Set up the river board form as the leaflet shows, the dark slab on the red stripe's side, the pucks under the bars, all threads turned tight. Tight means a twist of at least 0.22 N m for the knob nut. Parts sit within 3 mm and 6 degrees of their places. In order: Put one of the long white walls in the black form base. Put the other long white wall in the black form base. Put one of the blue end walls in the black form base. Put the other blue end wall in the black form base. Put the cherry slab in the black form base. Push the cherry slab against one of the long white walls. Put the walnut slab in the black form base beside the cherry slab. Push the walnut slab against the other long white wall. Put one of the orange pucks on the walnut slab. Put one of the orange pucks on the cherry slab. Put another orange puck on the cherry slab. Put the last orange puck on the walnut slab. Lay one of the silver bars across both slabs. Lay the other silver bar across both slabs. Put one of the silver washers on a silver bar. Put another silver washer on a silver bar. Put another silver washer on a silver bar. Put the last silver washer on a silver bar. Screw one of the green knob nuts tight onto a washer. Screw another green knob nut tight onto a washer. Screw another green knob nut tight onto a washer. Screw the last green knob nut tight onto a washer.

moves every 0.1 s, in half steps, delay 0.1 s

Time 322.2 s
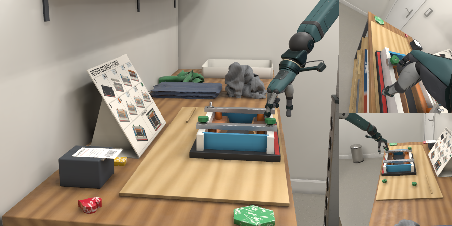C513 R584589609500600499421499439054t515500624i512594625m506544574e663490676

R530500466500490500500i503497501
R508500456500492500500i502501500
R485500460i501503500
R468502471
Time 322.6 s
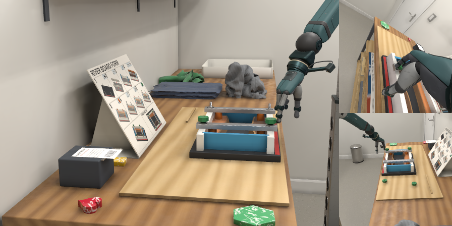C513 R588588602499600500424499435051t515500624i516590626m506544574e665490674

R460500487500502500500i499504499
R461500507500506500500i499503499
R470498523500508500500i498503499
R480498535500508500500
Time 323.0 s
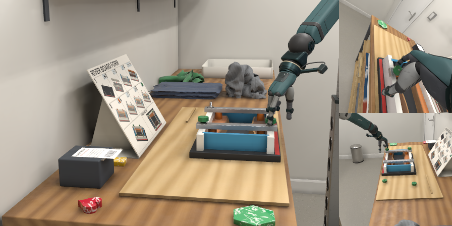C513 R581589600500600500423500436054t515500624i517595625m506544574e660494671

R495500541i497498500
R511500538499504502500
R516500530i499494501
R513498518i500492501
